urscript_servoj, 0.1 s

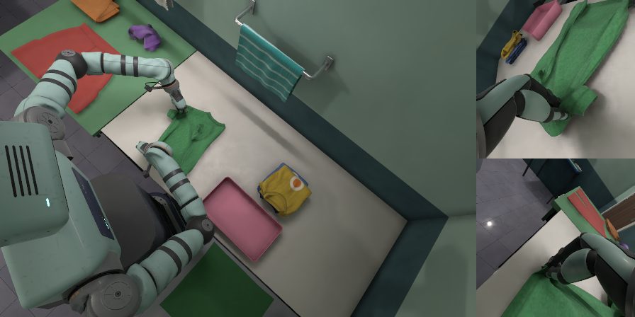R joints 62 4 -75 91 79 -65 1, 266 197 20, -1 3 -100, -31 95 3, 0, tips 11 33 104, 18 41 105, 3 42 105. L joints 37 66 -41 89 121 -69 -45, 472 307 26, 0 3 -100, -22 98 3, 0, tips 13 -31 106, 18 -44 106, 4 -42 106. Torso joints 226. Base. Camera 323 -230 1037, 24 22 -95, 85 -52 10
servoj([1.0768, 0.0744, -1.3120, 1.5806, 1.3797, -1.1353, 0.0142]) # right
rq_move(255) # right
set_thumb([0.011, 0.033, 0.104]) # right
set_index([0.018, 0.041, 0.105]) # right
set_middle([0.003, 0.042, 0.105]) # right
servoj([0.6507, 1.1566, -0.7197, 1.5586, 2.1178, -1.2050, -0.7907]) # left
rq_move(255) # left
set_thumb([0.013, -0.031, 0.106]) # left
set_index([0.018, -0.044, 0.106]) # left
set_middle([0.004, -0.042, 0.106]) # left
set_torso([0.226])
set_base([0.000, 0.000, 0.0000])

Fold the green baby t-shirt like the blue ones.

servoj([1.0498, 0.1204, -1.2865, 1.6352, 1.3901, -1.0992, -0.0251]) # right
set_thumb([0.018, 0.069, 0.082]) # right
set_index([0.014, 0.017, 0.090]) # right
set_middle([0.004, 0.030, 0.097]) # right
servoj([0.7114, 1.1834, -0.7577, 1.6214, 2.0579, -1.2151, -0.6468]) # left
set_thumb([0.018, -0.073, 0.081]) # left
set_index([0.015, -0.018, 0.091]) # left
set_middle([0.005, -0.027, 0.097]) # left
set_base([0.000, 0.000, -0.0002])
